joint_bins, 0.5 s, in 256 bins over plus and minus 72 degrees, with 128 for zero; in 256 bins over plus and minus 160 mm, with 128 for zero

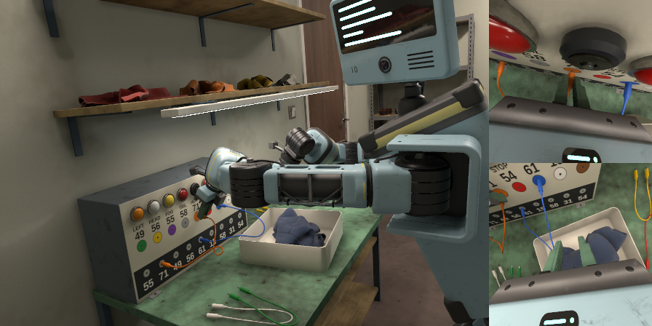R joints 100 18 -67 107 44 -103 73, 557 -48 213, 58 0 -82, -1 -100 -1, 30. L joints 117 19 -94 66 66 -66 54, 728 129 170, 55 0 -83, 0 -100 0, 11. Torso joints 418. Base. Camera -34 953 560, 56 -80 -20, -83 -55 -10

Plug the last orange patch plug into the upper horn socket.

128 128 128 127 128 128 128 69 127 125 129 122 129 128 124 0 128 128 128 128
